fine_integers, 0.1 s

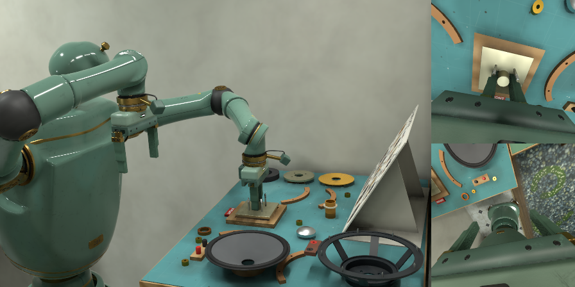R 405 -76 263, 0 0 -100, 0 -100 0, 110. L 540 265 39, -1 2 -100, 12 -99 -2, 24. Base. Camera 1145 -1004 616, -48 84 -27, 88 48 -7
40529,-7576,26342,31412,4,-37,11000,54046,26503,3942,-31137,-1798,83,2434,0,0,0

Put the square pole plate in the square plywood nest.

40463,-7572,26371,31415,6,-17,11000,53950,26491,3772,-31140,-1798,51,44,1,1,1
